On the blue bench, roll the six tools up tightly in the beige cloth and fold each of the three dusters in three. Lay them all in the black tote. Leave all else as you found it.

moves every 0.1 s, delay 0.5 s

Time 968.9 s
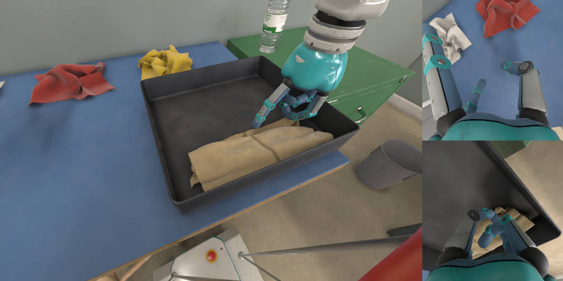C551 R540555309499600501535502406000t500495621i483500579m500504619r427500623e608479317 L406523299480588543576486564035t500524623i591500613m500475623r403500607e368465224 E474552

Li477500505
Li477500503
Li477500501
Li477500499
Li477500497
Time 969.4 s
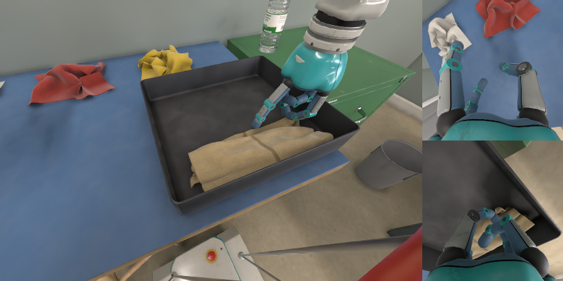C551 R540555309499600501535502406000t500495621i483500579m500504619r427500623e608479317 L406523299480588543576486564033t500523623i562500628m500477623r402500607e368465224 E474552

L502499499i478500495
L509499499i478500493
L518500499i479500491
L529500499i480500490
L537501499i481500488
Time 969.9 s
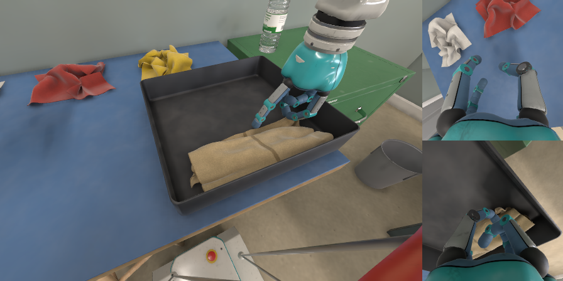C551 R540555309499600501535502406000t500495621i483500579m500504619r427500623e608479317 L406523299480588543576486564033t500523623i528500630m500477623r402500607e368465224 E474552

L540501498i483500487
L540501498i488500489
L540501498i492500490
L540501499i495500492e524506530
L540501499i497500493e527505530
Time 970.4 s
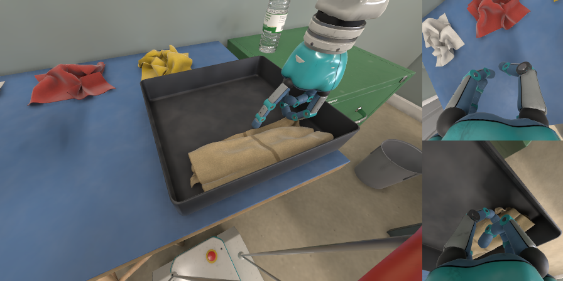C551 R540555309499600501535502406000t500495621i483500579m500504619r427500623e608479317 L418524299480588544576486564033t500523623i498500618m500477623r402500607e372468232 E474552

L540502498i497500493
L540502498i498500493
L539501499i498500493
L536502499500498499500i499500493
L532502498499494498500i499500493
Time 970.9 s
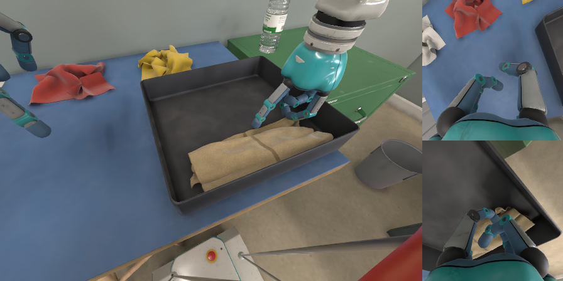C551 R540555309499600501535502406000t500495621i483500579m500504619r427500623e608479317 L440526298480588543576486564033t500523623i484500603m500477623r402500607e384472248 E474552

L526502499498489496500i500500493
L521502499498486495500i500500493e520503511
L517503499497484494500i500500493e518497510
L516503499497484494500i501500493e517499508
L516504499497484494500i501500494e515500507
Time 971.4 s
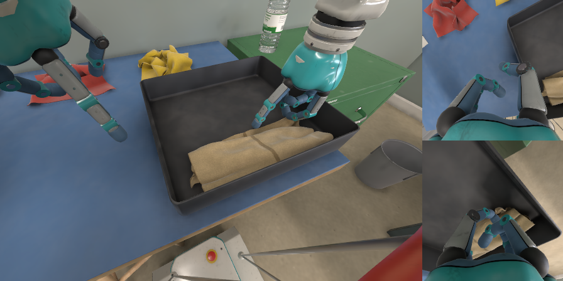C551 R540555309499600501535502406000t500495621i483500579m500504619r427500623e608479317 L460527298479588542572485567033t500523623i482500592m500477623r402500607e401477261 E474552

L515503499497484494500e515497507
L514503499498484494500e513501505
L514503499498485494500i500500499
L514503498497485493500
L514503499497484493500
